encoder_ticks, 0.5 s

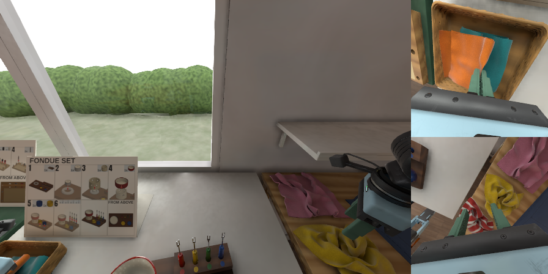R joints 134 77 -96 130 97 -94 8, 379 -344 246, 10 0 -100, 71 -70 7, 50. L joints 127 98 -123 119 63 -81 26, 320 559 61, -1 29 -96, -1 -96 -29, 3. Torso joints 431. Base. Head 0 29. Camera 192 0 578, 88 0 -48, 0 -100 0
3569,2926,961,3530,3157,973,2135,50,3493,3161,650,3396,2763,1128,2345,3,431,0,0,2048,2048,2374

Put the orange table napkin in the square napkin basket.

3569,2926,961,3530,3157,974,2135,50,3486,3151,645,3405,2761,1133,2365,0,431,0,0,2048,2050,2374
